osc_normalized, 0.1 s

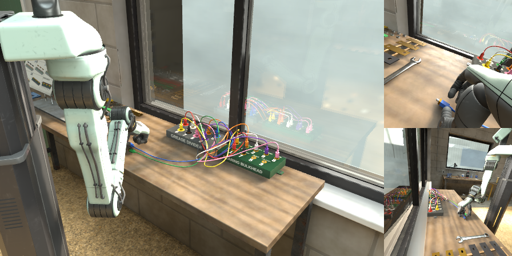R 204 485 13, -22 27 -94, 78 62 0, 11, tips 22 35 129, 23 78 131, 8 52 89, -14 49 80. Base. Camera 182 -883 742, 19 88 -44, 98 -21 0

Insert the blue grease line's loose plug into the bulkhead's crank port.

[-0.005, 0.004, -0.025, -0.001, 0.000, 0.005, 0.81, 0.000, 0.000, 0.000, 0.000, 0.000, 0.000, 0.000, 0.000, 0.000, 0.000, 0.000, 0.000, 0.000, 0.000, 0.000]
